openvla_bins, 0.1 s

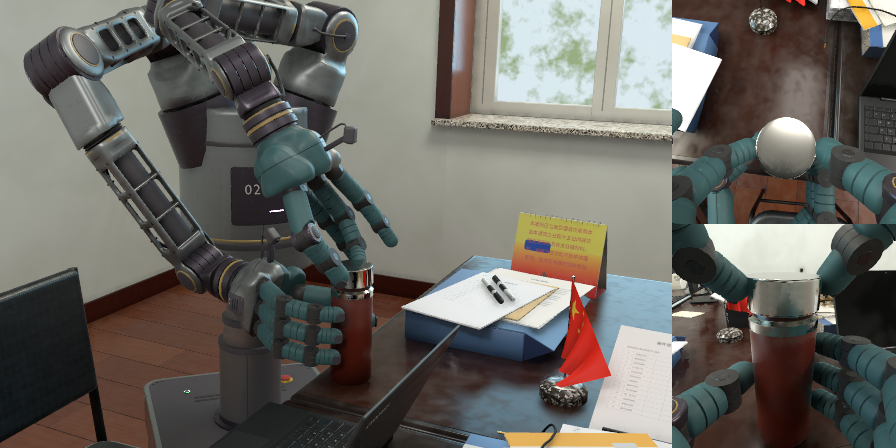R 15 168 1318, 78 24 -58, -62 18 -76, 61, tips 0 -46 231, 37 43 234, 0 43 234, -37 43 234. L 17 61 1290, 48 87 2, -34 21 -91, 63, tips 0 49 232, 37 -125 232, 0 -42 235, -37 -125 232. Camera 1319, 1 -97 -23

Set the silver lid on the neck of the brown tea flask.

128 128 128 128 128 128 58 128 128 128 128 128 128 128 128 128 128 128 128 128 130 129 128 128 128 60 128 128 128 128 128 128 128 128 128 128 128 128
